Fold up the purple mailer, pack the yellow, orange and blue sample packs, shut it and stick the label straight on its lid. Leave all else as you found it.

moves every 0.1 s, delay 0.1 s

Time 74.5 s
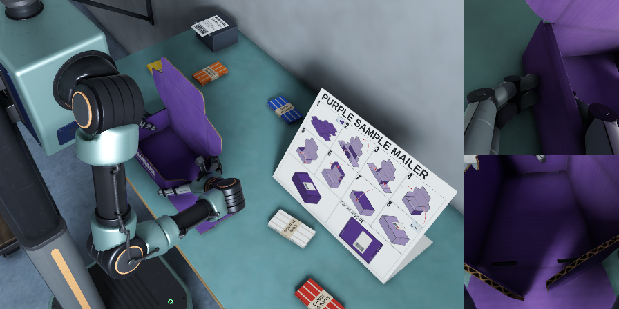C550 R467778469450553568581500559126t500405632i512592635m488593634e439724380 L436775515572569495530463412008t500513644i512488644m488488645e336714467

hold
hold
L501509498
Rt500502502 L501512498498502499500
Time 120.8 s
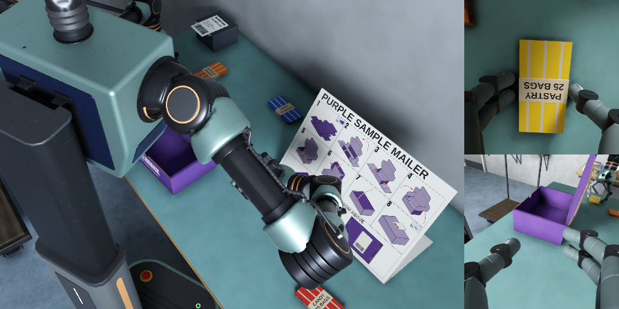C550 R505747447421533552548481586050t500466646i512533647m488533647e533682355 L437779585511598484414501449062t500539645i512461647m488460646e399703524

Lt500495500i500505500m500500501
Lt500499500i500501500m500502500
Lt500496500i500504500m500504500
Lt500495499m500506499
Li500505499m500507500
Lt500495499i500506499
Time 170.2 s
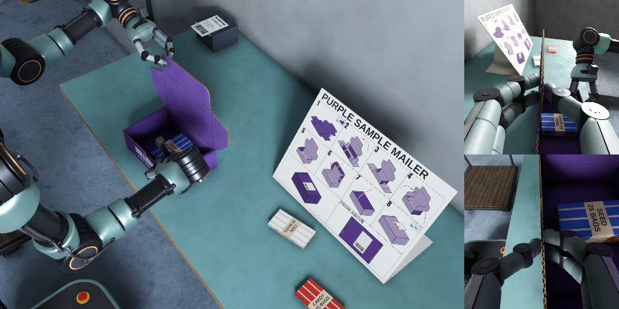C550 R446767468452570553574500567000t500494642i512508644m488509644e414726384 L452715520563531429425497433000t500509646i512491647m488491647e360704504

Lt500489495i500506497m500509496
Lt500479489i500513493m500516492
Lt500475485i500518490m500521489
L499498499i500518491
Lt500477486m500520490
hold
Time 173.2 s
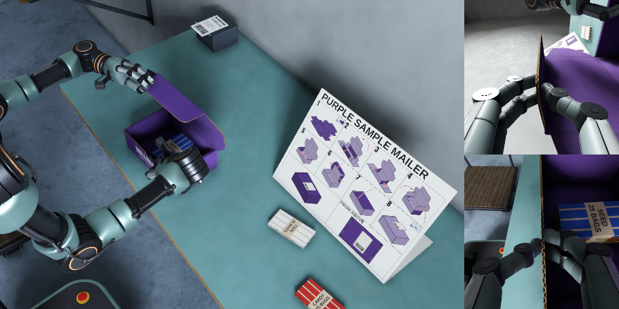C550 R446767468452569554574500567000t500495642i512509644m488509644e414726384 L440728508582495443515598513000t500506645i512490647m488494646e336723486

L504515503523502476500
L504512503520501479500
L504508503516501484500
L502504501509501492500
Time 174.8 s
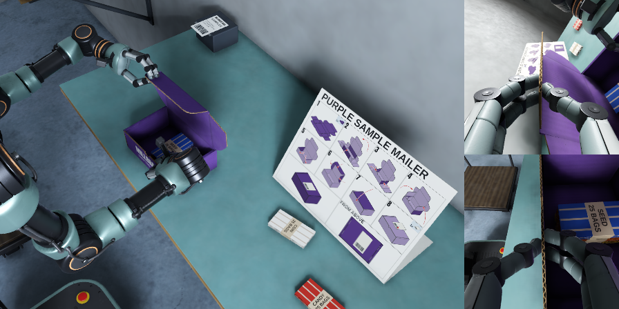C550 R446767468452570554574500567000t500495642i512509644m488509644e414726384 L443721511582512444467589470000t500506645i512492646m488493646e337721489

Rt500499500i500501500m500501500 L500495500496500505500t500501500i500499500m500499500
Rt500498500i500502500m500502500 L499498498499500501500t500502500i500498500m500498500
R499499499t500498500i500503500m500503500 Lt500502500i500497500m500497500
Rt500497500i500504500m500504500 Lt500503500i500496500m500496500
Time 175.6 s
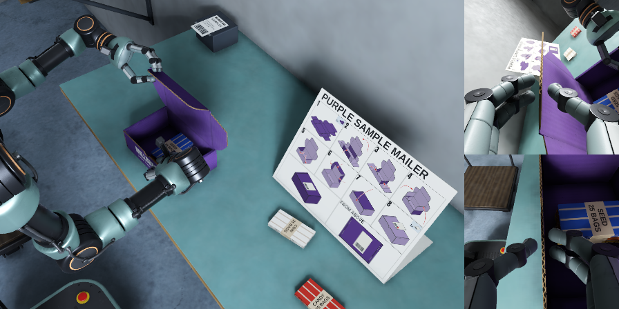C550 R446767468452570553574500567016t500485644i512517645m488517645e414726384 L444719512581517443456580460018t500518645i512483646m488483646e339720491

R500497498t500497501i500502501m500501501 L498499500i500499500
R504486494m500501501 L489497507
R510472490500500499500 L478495515500500501500
R523462487498501496500 L473495523500496510500
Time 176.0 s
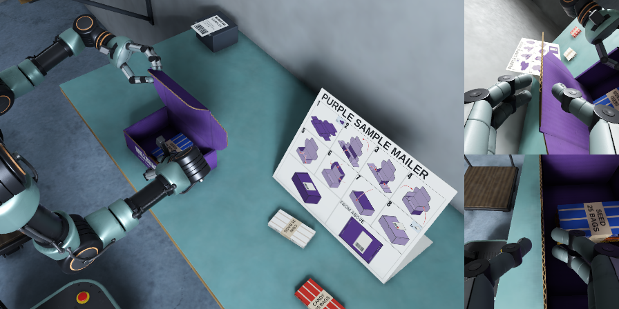C550 R447765467452570553574500567023t500480645i512520646m488520646e414726383 L442719513581517443456580460023t500521645i512481646m488481647e337720492

R535457486496502494500 L475496528499491520500
R544457487494502491500 L486498525499488527500
R548462488493503489500 L497501520500487531500
R551463489493503489500 L503502518500486533500
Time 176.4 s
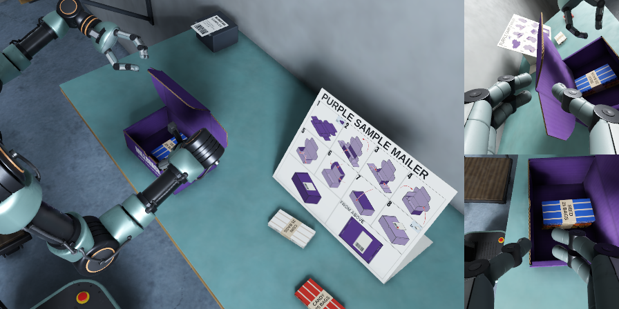C550 R461748462460577550576497565024t500479645i512520646m488520647e426724382 L433718524580537452441566454023t500521645i512480646m488481647e330717500

R551465491493503490500 L505503516499485532500
R550466504494503491500 L506504516499485533500
R545472518496502494500 L506506515499486532500
R537477527498501496500 L507509511500488527500
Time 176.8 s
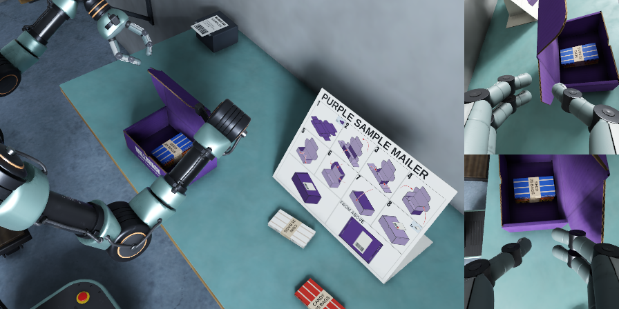C550 R483733460475586544578492562024t500479645i512520647m488520647e443715387 L434721533561572467428533439023t500521645i512480646m488480647e345712503

R526486527 L507513505500492520500
R513492517 L503508500500495511500
R503496505 L500501498
hold
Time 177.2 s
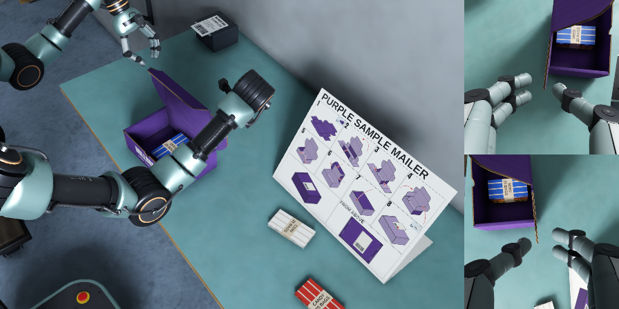C550 R496726470477588542578491562024t500479645i512520647m488520647e451704399 L437726536540587473430510429023t500521645i512480646m488480647e359706502

hold
R494509501502500498500m500499500 L502509494502501498500m500501500
R490519504503500497500t500504500i500496500m500495500 L505520489503501497500t500496500i500504500m500505500
R489523506503501497500t500503499i500497499m500497499 L506523488503500497500t500496499i500502500m500503499
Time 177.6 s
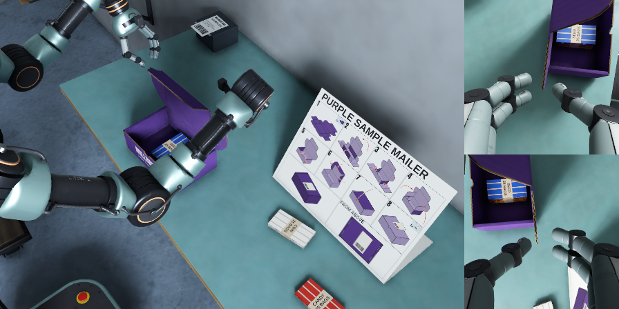C550 R495727470479588543578489561024t500479645i512520647m488520647e450705398 L437727535541587474430511429023t500521645i512480646m488481647e359707501

R491520507t500510497i500492498m500492498 L506519491t500490497i500507498m500508498
R494512504500500500500t500504500i500496500m500495500 L504512494500500500500t500496500i500505500m500505500
Ri500497501 Lt500498501
Rt500501502i500498501m500497501 Lt500499502i500503501m500503501
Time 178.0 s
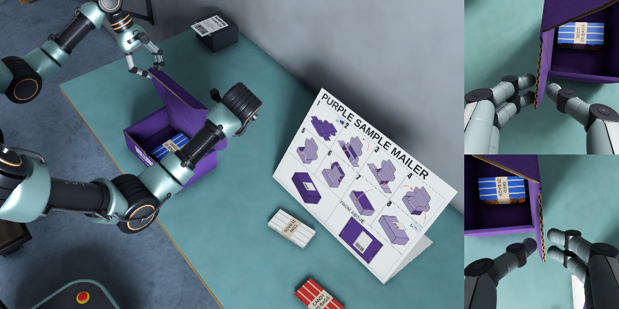C550 R492736473481587545578486561010t500487644i512514645m488513646e445710398 L440736531543587476431514429009t500513644i512486646m488487646e359711495

Rt500503500i500496500m500496500 Lt500497500i500504500m500505500
Rt500504500i500495500m500495500 Lt500495500i500505500m500505500
Rt500505500i500495500m500495500 Lt500495500i500505500m500506500
Ri500495500m500495500 Lt500496500i500504500
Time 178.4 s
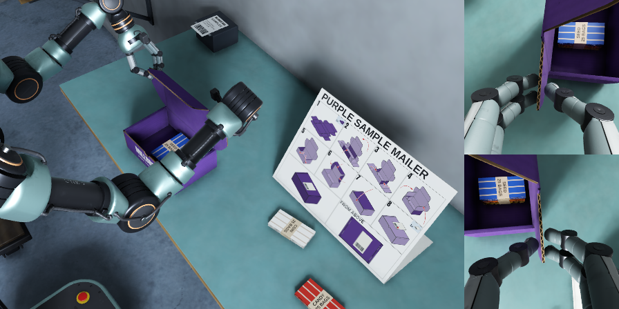C550 R492736473481587545578486561005t500489645i512511646m488509647e445710398 L440736532543587476431514429003t500511645i512490646m488491647e359711495

R499499499500502500500t500499500i500495500m500499500 L498499499500499500500t500499500m500502499
R497500497498509504500t500507497i500495498m500494497 L497499497497491502500t500490495i500507497m500509496
R494500496496518508500t500517491i500490494m500487493 L495499495493481505500t500481490i500514493m500516492
R491499495495526511500t500525486i500485491m500481490 L494499492489474507500t500476485i500517490m500520489
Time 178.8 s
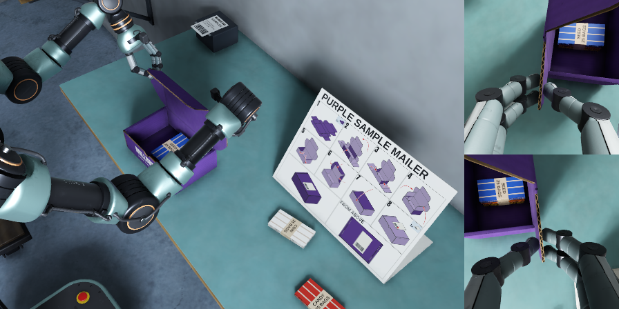C550 R492736473481587545582488556000t500490646i512506647m488507647e444710398 L440736531543587477435512425000t500509646i512493647m488493647e358711495

R489499494494530513500i500485492 L493499490487470507500t500477486i500516492m500521489
R487499494495531514500m500480490 L493499487487469506500t500477486m500522488
R485500495497532514500m500479489 L493499485486468505500t500477487
R482501495501533514500 L493501482486467501500
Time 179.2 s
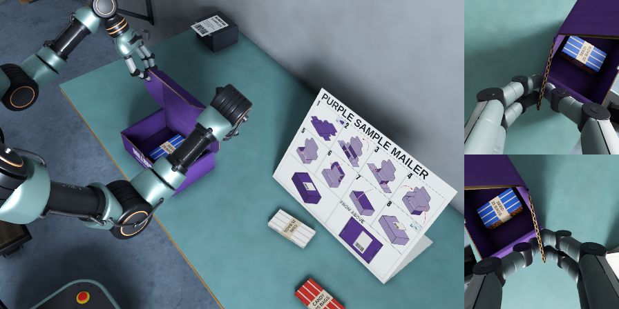C550 R488736471485588545598508517000t500492645i512505645m488508647e440714396 L437736528544588480471492405000t500508645i512495645m488492647e356715491

R480502496504533513500 L494502480487467497500
R478504497508533513500 L494504479487467494500
R478505499511532512500 L496505479487468491500
R479506501514531511500i500488494 L499506479487469488500t500475485i500513493m500521489
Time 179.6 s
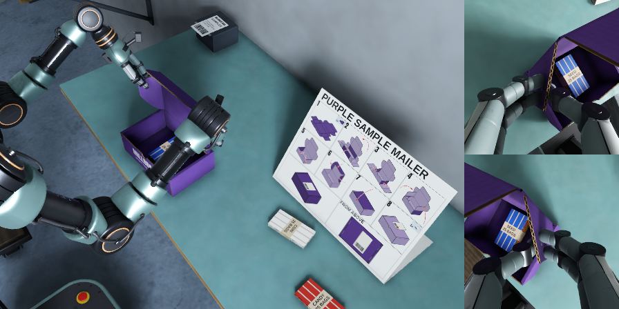C550 R480737469493583555592527471000t500491645i512504645m488508646e429721390 L435736520554583487518473406000t500509645i512496645m488493646e348722481

R480508503517529509500 L500508480489471484500
R479514498521522501500 L495514479496478479500i500512494m500521490
R478519493524514491500t500526484i500490495m500480491 L490519478506487475500
R480523489522506484500 L487523481513495476500i500510496m500520491
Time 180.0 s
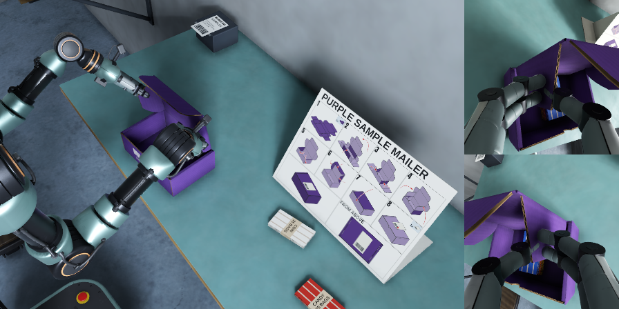C550 R471739470512567574571546447000t500489646i512503644m488507646e406728379 L434739512575567504545454423000t500511646i512497644m488493646e335728459

R484525489520500480500 L488526485517500478500
R489524491516497479500 L490524489518502482500
R493520493511497482500 L493521493516503486500
R496516496508497485500 L496517496514504490500
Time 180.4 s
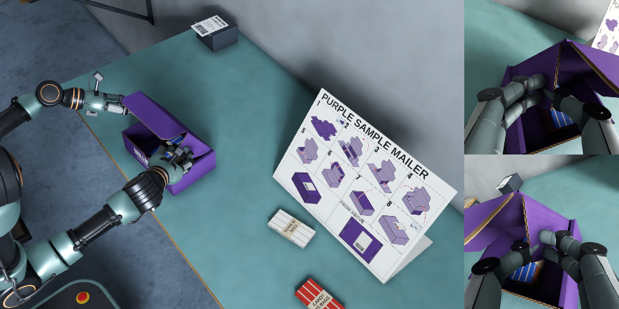C550 R464748465530537588581538456000t500489646i512504644m488507646e386727364 L428748505590538520535462414000t500511646i512496645m488493646e318727440

R496516497507496485500 L496517497514504491500
R496515496506496483500 L495516496516505492500
R497513496504496481500 L495514497518505494500
R498510497502496484500 L497511498515504497500t500472483i500512495
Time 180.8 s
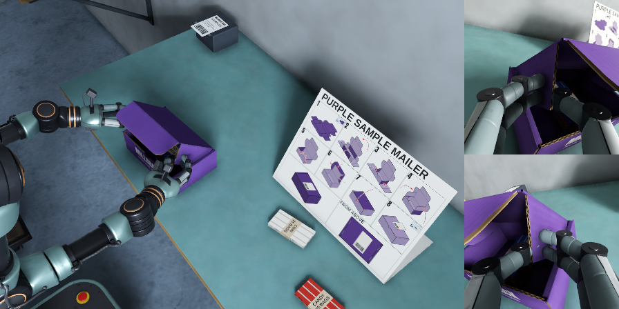C550 R463754463535521591590521461000t500489646i512505644m488507646e383726359 L426754504595521524528479406000t500511646i512495645m488493646e313726439

R499505499501497491500 L499506499508503498500
Rt500527484i500488496m500482491
L500501499501502500500
hold
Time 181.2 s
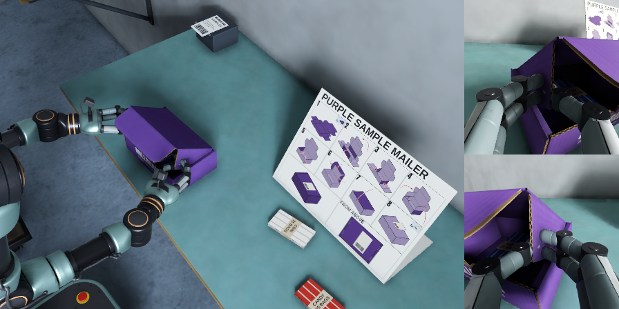C550 R463757462535515592593508463000t500490646i512505645m488506646e384726358 L425757504596515524525492404000t500510646i512495645m488493646e312726440

hold
Rt500522487i500492497m500485493 Lt500484492i500507497m500511495
Rt500517491i500495499m500489495 Lt500498500i500501500m500501500
Rt500515492i500498500m500491496 Lt500501500i500499500m500499500
Rt500513494i500500501m500493497 Lt500503500i500497500m500497500
Rt500511495i500500501m500494498 Lt500503499i500496500m500496500
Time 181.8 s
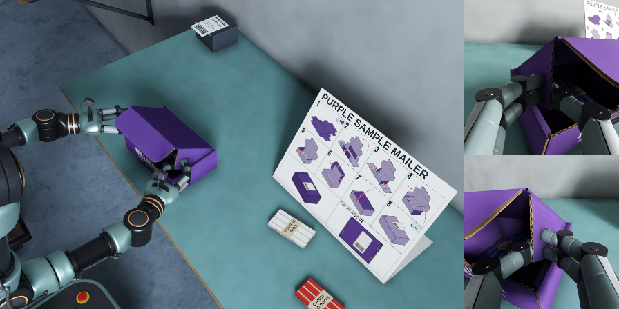C550 R463757462535514593593508464000t500490646i512507646m488507646e384726358 L425757504596515523525492403003t500513647i512493645m488491647e312726440

Rt500510495i500500501m500494498 Lt500506499i500492500m500492500
Rt500509496m500495499 Lt500507499i500489501m500490500
Rt500508496 Lt500505500i500492501m500493500
Rm500496499 Lt500502500i500496501m500497500
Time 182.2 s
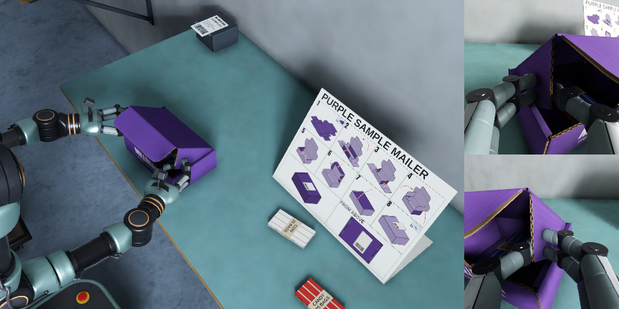C550 R463757462534514593593508464001t500490646i512508647m488508646e385726358 L426757504596515523524492403018t500519646i512484646m488483647e312726440

Rt500507497
L494498495t500503500i500497500m500497500
L481495484
Rt500507497 L471492484t500506500i500493500m500493500
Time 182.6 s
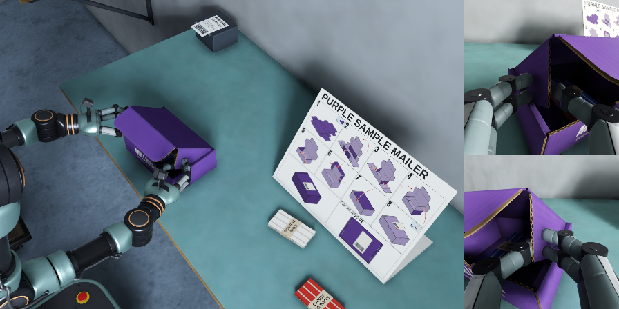C550 R463757462534514593593508465001t500490646i512508647m488507646e385726358 L422756501596515523524492403024t500521646i512480646m488480647e308725437

Ri500499500m500497499 L469488499500502500500t500513500i500486500m500486500
L474483512501509503500t500520500i500479500m500480500
L484477516502520507500t500518500i500482500m500482500
Rt500506497 L494475515502529511500
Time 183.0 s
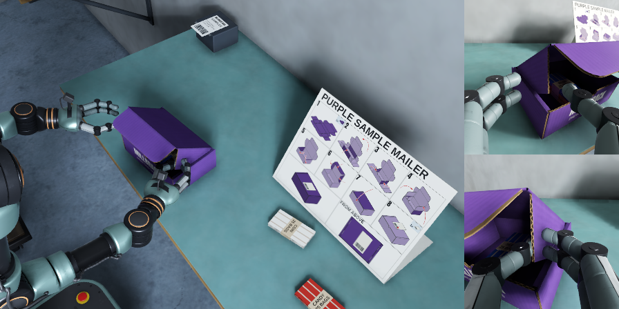C550 R463757462534514593593508465001t500490646i512508647m488508646e385727358 L412751502598518513514494401055t500537646i512464647m488465647e297722442

L502477511502532513500
L506477508502534514500
L508479505502533514500
L509480504503532513500i500499500
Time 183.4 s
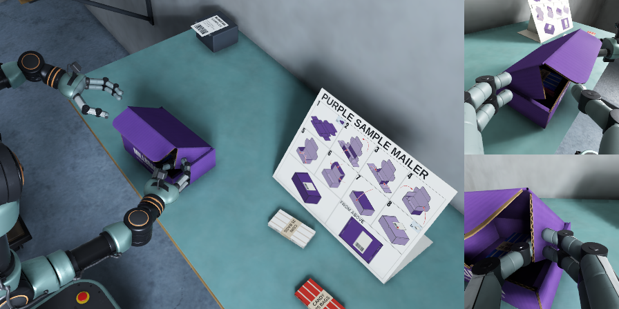C550 R463757462534514593593507465001t500490646i512508647m488508646e385727358 L412741506587537468467495406070t500544646i512457647m488457647e294721476

L512480502503532513500
L517481497502530512500
L528488486501521509500
L538496476501512505500
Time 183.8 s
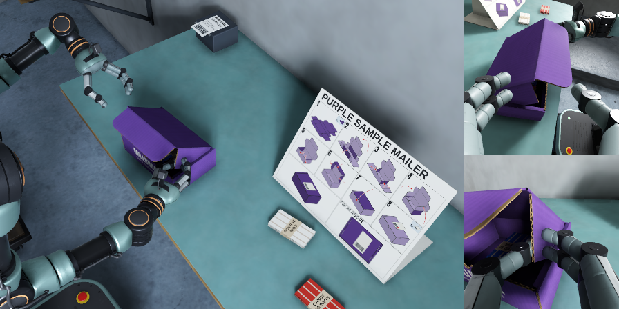C550 R463757462534514593593507465001t500490646i512508647m488508646e385726358 L418734506557551436431489429071t500544646i512456647m488457647e322721492

L535507474501505502500
L526512480
Ri500499499m500498500 L513509489
hold
